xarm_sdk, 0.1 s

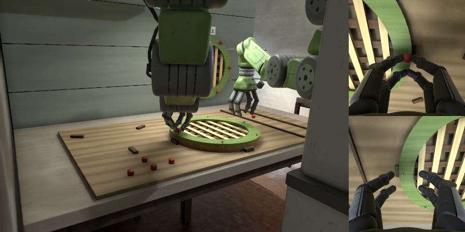R 524 -404 94, 0 0 -100, 0 100 0, 52, tips 18 -34 146, 18 34 147, -18 35 146, -18 -34 147. L 542 -89 68, 0 0 -100, 0 100 0, 13, tips 19 15 146, 18 -14 147, -18 -4 146, -18 7 146. Base. Camera -240 411 350, 82 -51 -25, -52 -85 3
right.set_servo_cartesian([524.3, -404.0, 94.1, 179.9, -0.1, 180.0])
right.set_gripper_position(348)
right.move_thumb(18.3, -33.5, 146.3)
right.move_index(18.4, 34.1, 146.6)
right.move_middle(-18.4, 34.8, 146.3)
right.move_ring(-18.4, -33.8, 146.6)
left.set_servo_cartesian([542.0, -88.7, 68.2, 179.8, -0.1, 179.9])
left.set_gripper_position(86)
left.move_thumb(18.5, 15.0, 146.5)
left.move_index(18.4, -13.7, 146.7)
left.move_middle(-18.4, -4.4, 146.0)
left.move_ring(-18.4, 6.7, 146.0)
base.move(0.0, 0.0, 0.0)

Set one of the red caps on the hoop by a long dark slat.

right.set_servo_cartesian([524.3, -404.0, 94.1, 180.0, -0.1, 180.0])
right.set_gripper_position(349)
right.move_thumb(18.3, -33.7, 146.3)
right.move_index(18.4, 34.8, 146.2)
right.move_middle(-18.4, 35.0, 146.3)
right.move_ring(-18.4, -34.0, 146.7)
left.set_servo_cartesian([541.5, -88.6, 66.2, 179.9, -0.1, 180.0])
left.set_gripper_position(3)
left.move_thumb(18.5, 5.1, 142.8)
left.move_index(20.4, 0.3, 140.7)
left.move_middle(-18.4, 8.0, 139.6)
left.move_ring(-18.4, -4.8, 140.5)
